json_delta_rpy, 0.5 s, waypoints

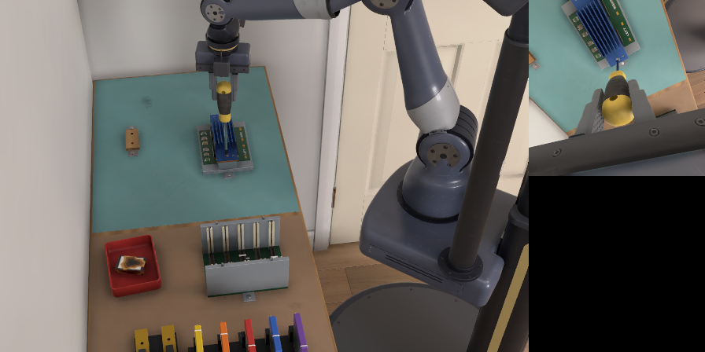R 525 127 221, 1 1 -100, -88 -47 -1, 31. Base. Camera -256 1214 1245, 38 -61 -69, -85 -53 0

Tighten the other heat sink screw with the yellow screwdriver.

{"arm": {"position": {"x": -0.1, "y": -1.0, "z": -8.2}, "rotation": {"roll": -0.2, "pitch": 0.1, "yaw": -6.8}, "grip": 0.00}, "base": {"forward": 0.7, "left": 0.1, "turn_left": 0.0}}
